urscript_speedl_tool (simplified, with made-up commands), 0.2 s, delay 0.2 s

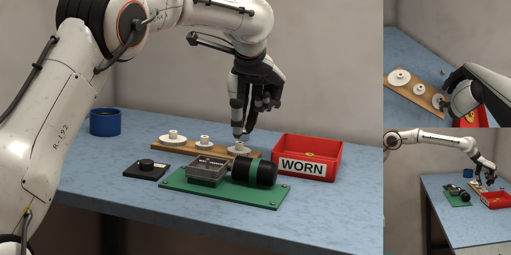R 133 361 1277, -3 100 4, 37 -3 93, 32, tips 21 40 176, 34 93 178, 9 93 177, -14 57 94, -30 55 84. Camera 440, 2 28 96, 100 -5 0

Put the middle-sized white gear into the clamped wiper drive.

speedl(in_tool([0.004, 0.001, 0.002, 0.00, 0.00, 0.00]), a=5)
rq_move(195)
set_thumb([0.000, 0.000, 0.000])
set_index([0.000, 0.000, 0.000])
set_middle([0.000, 0.000, 0.000])
set_ring([0.000, 0.000, 0.000])
set_little([0.000, 0.000, 0.000])
